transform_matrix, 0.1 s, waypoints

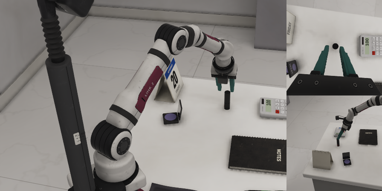R 262 -532 97, 33 -31 -89, -69 -73 0, 32. Camera -878 290 1053, 75 -33 -57, -45 -89 -8
matrix: 0.650 -0.686 0.327 0.262 -0.612 -0.728 -0.309 -0.532 0.450 0.001 -0.893 0.097; gripper: 0.032

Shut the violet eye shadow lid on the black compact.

matrix: 0.709 -0.614 0.348 0.267 -0.551 -0.790 -0.270 -0.500 0.440 -0.001 -0.898 0.117; gripper: 0.000
